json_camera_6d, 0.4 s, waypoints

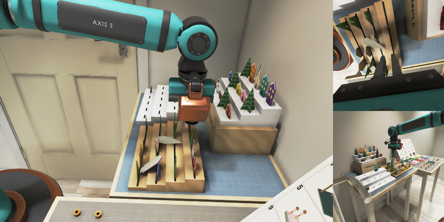R 59 29 604, -3 85 53, 100 4 -1, 16. Camera 475, 2 -85 -53
{"arm": {"position": [0.059, 0.029, 0.604], "rotation": [0.025, -0.533, 0.846, 0.999, 0.036, -0.006], "gripper": 0.016}}

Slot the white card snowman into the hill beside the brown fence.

{"arm": {"position": [0.073, 0.062, 0.571], "rotation": [0.052, -0.525, 0.850, 0.998, 0.044, -0.034], "gripper": 0.016}}
